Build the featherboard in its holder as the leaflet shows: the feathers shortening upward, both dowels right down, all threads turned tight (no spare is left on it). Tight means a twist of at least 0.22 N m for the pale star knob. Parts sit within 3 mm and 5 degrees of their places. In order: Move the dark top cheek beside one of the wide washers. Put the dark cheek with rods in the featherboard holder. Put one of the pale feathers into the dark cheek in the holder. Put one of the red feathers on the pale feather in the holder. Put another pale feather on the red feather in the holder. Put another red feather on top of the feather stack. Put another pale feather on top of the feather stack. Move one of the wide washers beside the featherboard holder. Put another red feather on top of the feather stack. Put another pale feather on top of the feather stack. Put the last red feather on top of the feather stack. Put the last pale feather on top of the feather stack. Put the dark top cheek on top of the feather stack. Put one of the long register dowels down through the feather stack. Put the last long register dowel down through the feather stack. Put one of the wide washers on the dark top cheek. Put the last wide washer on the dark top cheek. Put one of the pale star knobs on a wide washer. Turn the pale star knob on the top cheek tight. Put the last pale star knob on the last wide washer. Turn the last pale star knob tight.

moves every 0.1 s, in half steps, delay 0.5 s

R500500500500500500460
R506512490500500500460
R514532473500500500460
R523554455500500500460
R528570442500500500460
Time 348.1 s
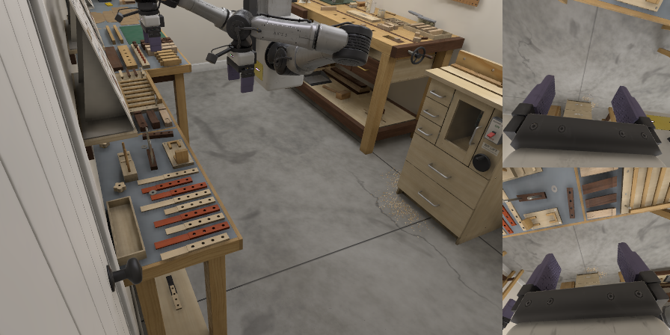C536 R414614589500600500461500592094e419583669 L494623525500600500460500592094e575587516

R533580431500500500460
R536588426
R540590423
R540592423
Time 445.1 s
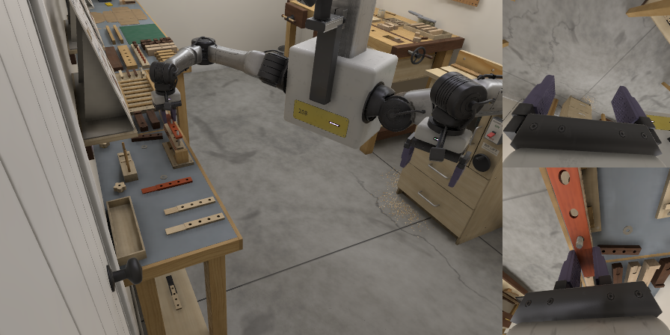C536 R428674558500600500408500460023e456633634 L598623411500600500425500566094e675587436

hold
R500502500500500500510
R500502500500500500509
hold
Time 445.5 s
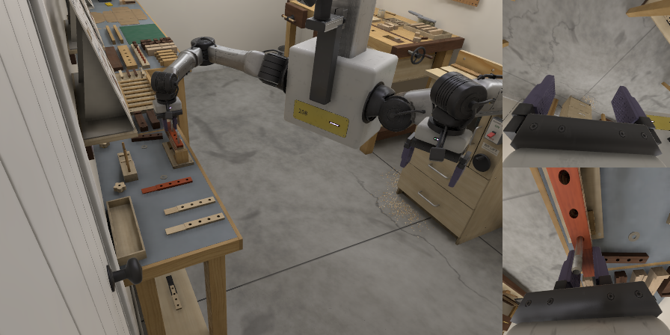C536 R428682558500600500408500461023e456633634 L598623411500600500425500566094e675587436

hold
hold
hold
R500486500
R500460500
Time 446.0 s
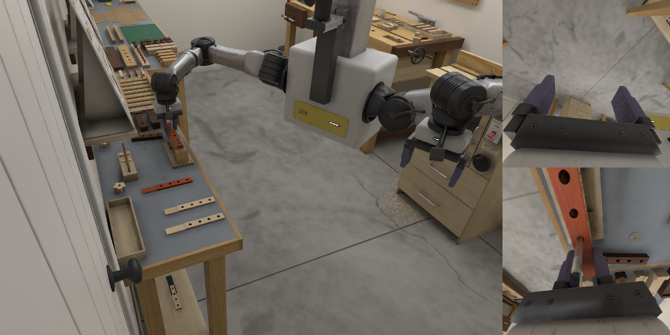C536 R428682558501600500408500460030e456633634 L598623411500600500425500566094e675587436

R499438497500490500500
R496430494500478500500
R496434483500466500500
R498446471500456500500
R504460452500448500500
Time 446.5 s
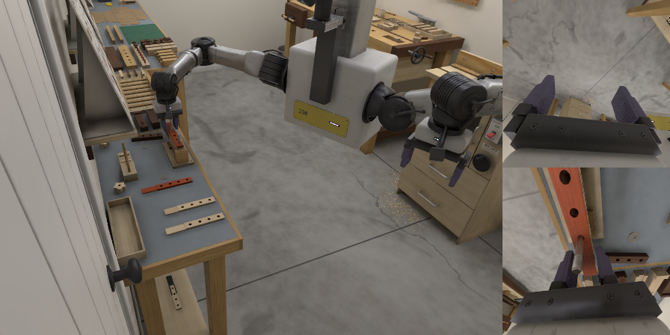C536 R428680558500600500408500460032e456633634 L598623411500600500425500566094e675587436

R509472437500448500500
R515484416500450500500
R524494394500450500500e449438411
R530504379500450500500
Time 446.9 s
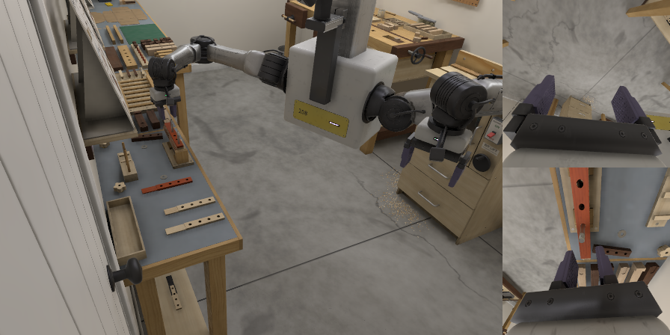C536 R427668556500600500414500449032e455631633 L598623411500600500425500566094e675587436

R530508372499454502500
R531520370500458500500
R529524370498460499500
R527528369498462499500e475470366
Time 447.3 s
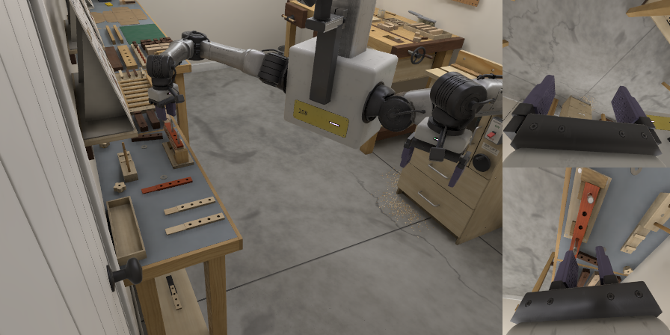C536 R430662541500600500442500419032e447624623 L598623411500600500425500566094e675587436

R525528368498464499500e484478359
R525530368500464500500e492490360
R525534368497464501500e500504361
R525536368497464501500e509512366
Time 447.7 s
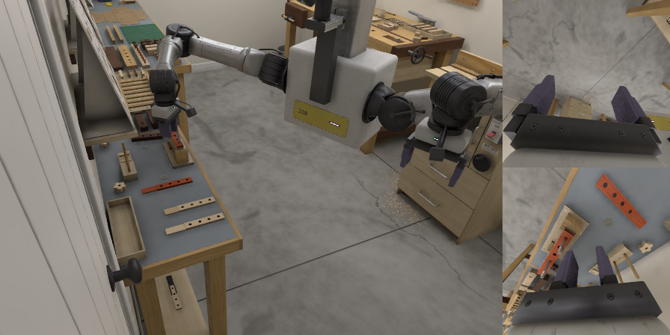C536 R436664515500600501471501404032e437611600 L598623411500600500425500566094e675587436

R522536371498464499500e517520367
R522536371498466499500e526524373
R521538373497466501500
R520538383499470502500
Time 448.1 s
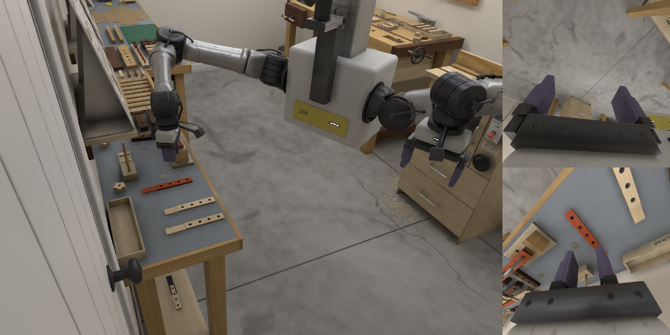C536 R441670488500600501497501400032e433607571 L598623411500600500425500566094e675587436

R516534399499474502500
R510528424498480499500
R505524453498488499500
R500518477497494501500
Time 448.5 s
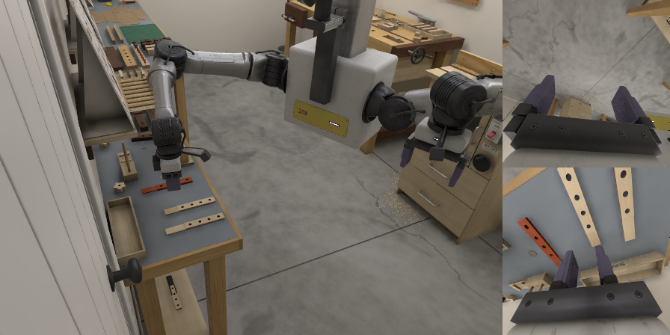C536 R446677462501600501522500402032e436610544 L598623411500600500425500566094e675587436

R500510489
hold
hold
hold
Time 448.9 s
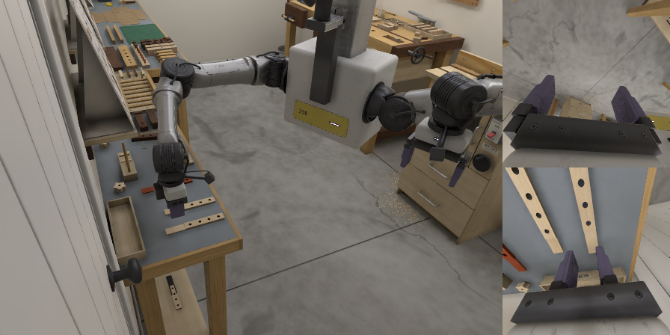C536 R450684443501600501539500408032e444617523 L598623410500600500425500566094e675587436

hold
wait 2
R499532502500502500500
R499562504500504500500
R500570504
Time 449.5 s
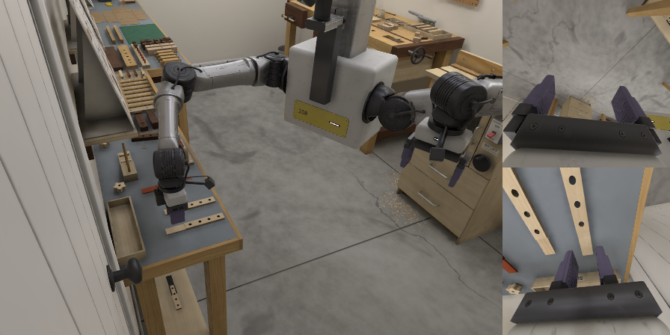C536 R450686441500600500541500409032e446619520 L598623411500600500425500566094e675587436

R502550501500502500500
R500526500
hold
R500500500
hold
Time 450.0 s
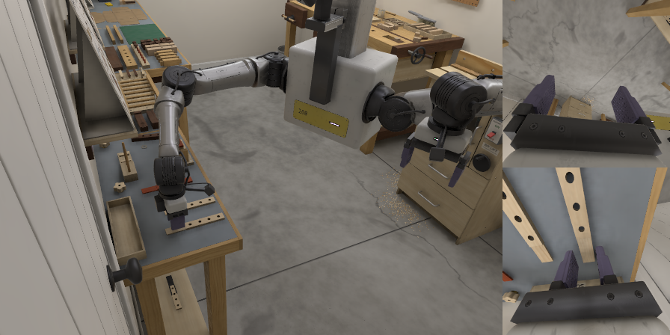C536 R449692442500600500539500408032e446623520 L598623411500600500425500566094e675587436

R500500500500500500468
hold
R500500500
hold
hold
